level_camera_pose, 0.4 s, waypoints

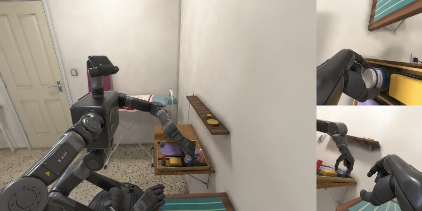R -7 565 424, 57 49 66, 49 -85 21, 21, tips 15 22 124, 15 72 125, 6 43 74, -10 40 66, -21 39 60. L 167 592 657, 24 94 25, -72 1 69, 30, tips 15 -15 125, 15 -76 125, 6 -45 63, -10 -42 56, -22 -41 51. Base. Camera 643, -1 36 93, 100 2 0
R498641356557549566549415521021t500500500i500500500m500500500r500500500l500500500 L542648414524594525428501569030t500500500i500500500m500500500r500500500l500500500 B500500500

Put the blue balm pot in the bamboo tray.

R498641356557549566549415521022t500499500r500500498 L542651414525594525428501569031t500501500i500498500
